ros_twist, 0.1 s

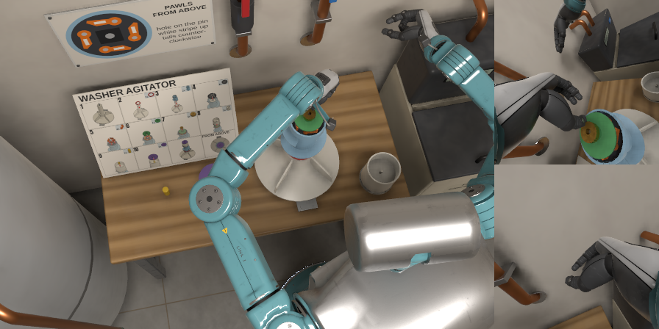R 569 -378 391, 67 47 -57, 58 -82 0, 7, tips 15 31 124, 15 62 126, 7 44 74. L 501 -132 357, 1 0 -100, -42 91 0, 33, tips 10 -27 123, 24 -74 125, 6 -75 126. Base. Camera 108 316 1541, 27 -17 -95, -52 -86 0

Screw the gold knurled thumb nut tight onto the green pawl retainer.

right_twist: {linear: {x: 0.000, y: 0.000, z: 0.000}, angular: {x: 0.00, y: 0.00, z: 0.00}}
right_gripper: {position: 0.007}
right_thumb: {thumb_x: 0.000, thumb_y: 0.000, thumb_z: 0.000}
right_index: {index_x: 0.000, index_y: 0.000, index_z: 0.000}
right_middle: {middle_x: 0.000, middle_y: 0.000, middle_z: 0.000}
left_twist: {linear: {x: -0.048, y: 0.038, z: -0.003}, angular: {x: 0.00, y: 0.00, z: 0.00}}
left_gripper: {position: 0.037}
left_thumb: {thumb_x: 0.010, thumb_y: 0.014, thumb_z: -0.004}
left_index: {index_x: 0.000, index_y: 0.000, index_z: 0.000}
left_middle: {middle_x: 0.000, middle_y: 0.000, middle_z: 0.000}
cmd_vel: {linear: {x: 0.000, y: 0.000}, angular: {z: 0.00}}
